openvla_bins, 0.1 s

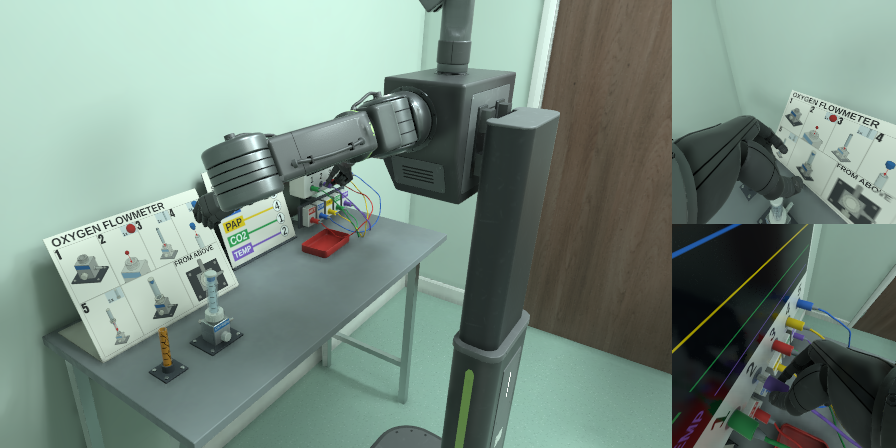R -23 -138 1728, -64 72 27, 46 8 88, 5, tips 13 27 104, 13 51 105, 5 38 53, -8 36 47, -18 35 43. L -275 -14 1087, -31 47 83, 88 -18 43, 21, tips 13 -16 104, 13 -63 106, 5 -36 62, -8 -34 55, -18 -33 50. Base. Camera 736, 1 -92 -40

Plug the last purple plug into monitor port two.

128 128 127 128 128 128 0 128 126 129 128 130 129 128 128 128 128 128 128 128 128 128 128 128 128 128 128 128 67 128 128 128 128 128 128 128 128 128 128 128 128 128 128 128 128 128 128
